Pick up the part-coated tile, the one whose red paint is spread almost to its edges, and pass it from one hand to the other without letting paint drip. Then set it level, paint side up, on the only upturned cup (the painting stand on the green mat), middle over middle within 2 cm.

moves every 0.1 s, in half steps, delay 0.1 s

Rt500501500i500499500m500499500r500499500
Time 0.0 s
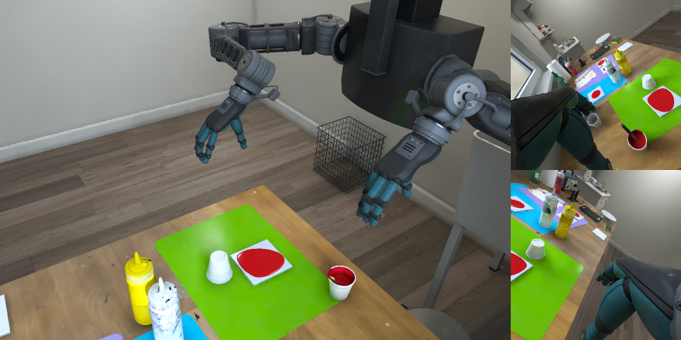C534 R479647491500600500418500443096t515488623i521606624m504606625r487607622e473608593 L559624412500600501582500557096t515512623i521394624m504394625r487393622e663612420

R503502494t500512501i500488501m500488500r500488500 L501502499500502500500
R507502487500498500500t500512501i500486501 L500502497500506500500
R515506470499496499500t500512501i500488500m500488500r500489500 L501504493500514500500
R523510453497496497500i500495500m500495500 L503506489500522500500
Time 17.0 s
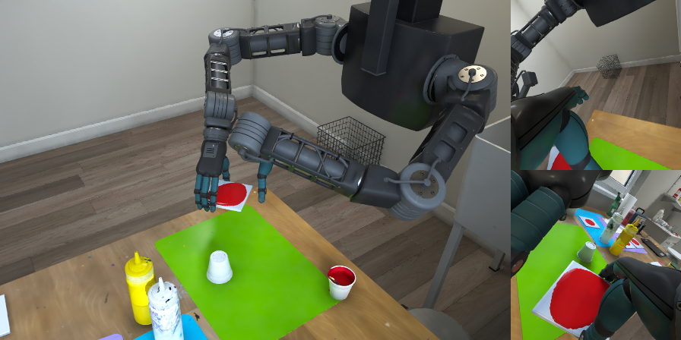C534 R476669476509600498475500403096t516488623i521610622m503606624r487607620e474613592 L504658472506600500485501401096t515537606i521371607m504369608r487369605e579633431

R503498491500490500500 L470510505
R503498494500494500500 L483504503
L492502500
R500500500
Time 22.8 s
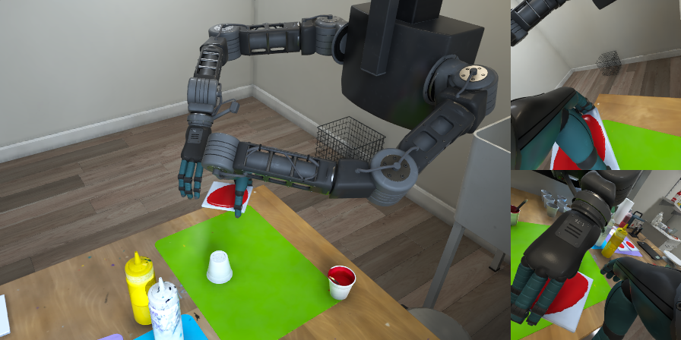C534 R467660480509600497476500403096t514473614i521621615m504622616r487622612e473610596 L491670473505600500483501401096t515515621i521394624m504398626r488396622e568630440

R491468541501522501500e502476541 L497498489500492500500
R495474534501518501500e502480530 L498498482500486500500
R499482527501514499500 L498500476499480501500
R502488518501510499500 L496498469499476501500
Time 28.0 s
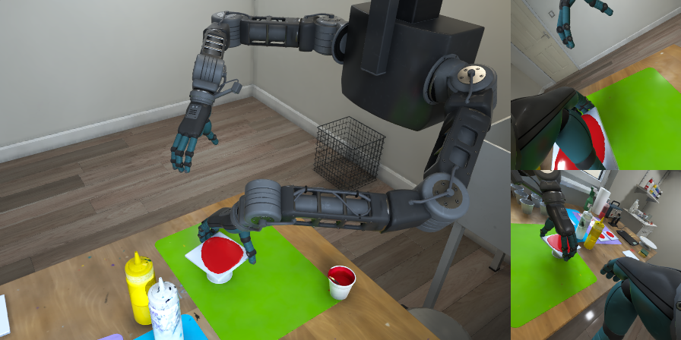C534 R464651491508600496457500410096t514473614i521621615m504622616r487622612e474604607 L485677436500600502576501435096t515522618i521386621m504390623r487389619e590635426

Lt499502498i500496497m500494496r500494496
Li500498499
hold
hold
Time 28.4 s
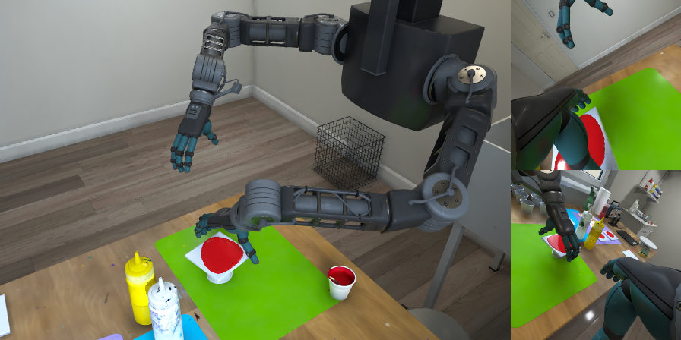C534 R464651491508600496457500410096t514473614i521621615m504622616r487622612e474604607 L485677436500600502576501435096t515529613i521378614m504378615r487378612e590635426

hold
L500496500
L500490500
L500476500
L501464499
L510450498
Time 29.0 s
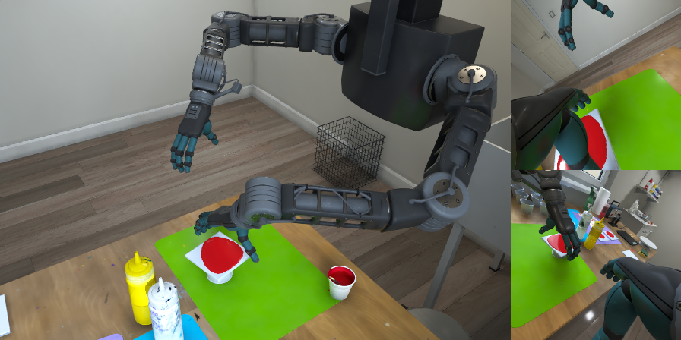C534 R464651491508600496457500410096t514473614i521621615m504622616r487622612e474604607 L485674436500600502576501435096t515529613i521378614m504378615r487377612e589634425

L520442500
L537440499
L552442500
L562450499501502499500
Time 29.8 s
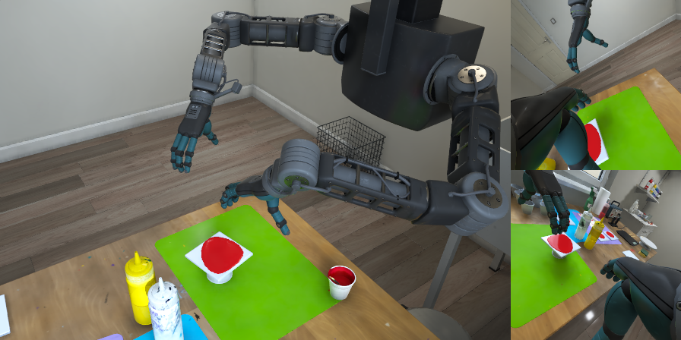C534 R464651491508600496457500410096t514473614i521621615m504622616r487622612e474604607 L502654436500600502575501434096t515529613i521378614m504378615r487377612e604629418

L520492500
L508496500
L503498500
hold
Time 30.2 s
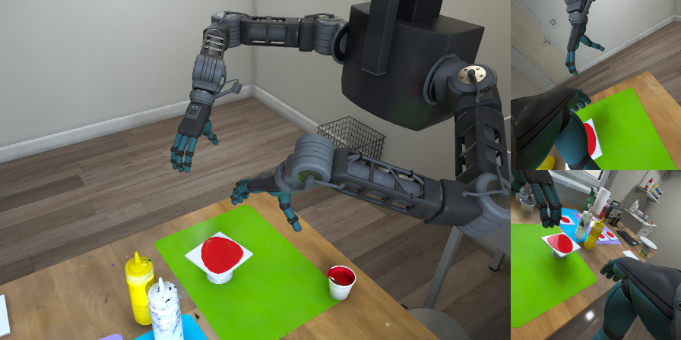C534 R464651491508600496457500410096t514473614i521621615m504622616r487622612e474604607 L506652435500600503575501434096t515529613i521378614m504378615r487377612e608629416

hold
hold
hold
hold
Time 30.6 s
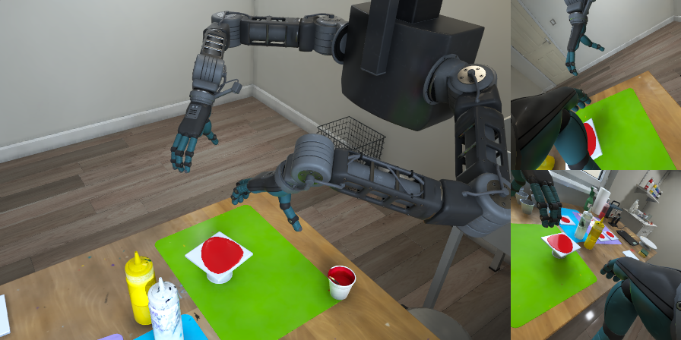C534 R464651491508600496457500410096t514473614i521621615m504622616r487622612e474604607 L506652435501600503575501434096t515529613i521378614m504378615r487377612e608629416

hold
hold
hold
hold
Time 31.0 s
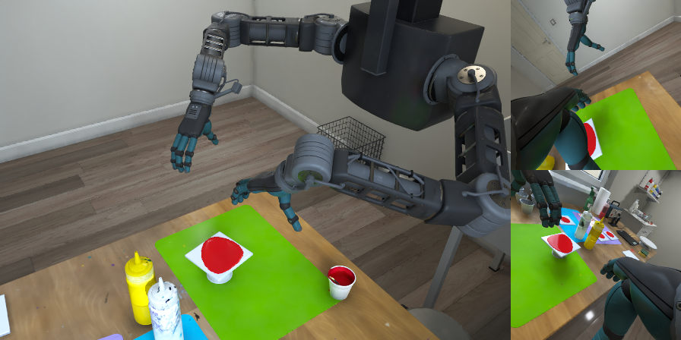C534 R464651491508600496457500410096t514473614i521621615m504622616r487622612e474604607 L506652435501600503575501434096t515529613i521378614m504378615r487377612e608629416

done
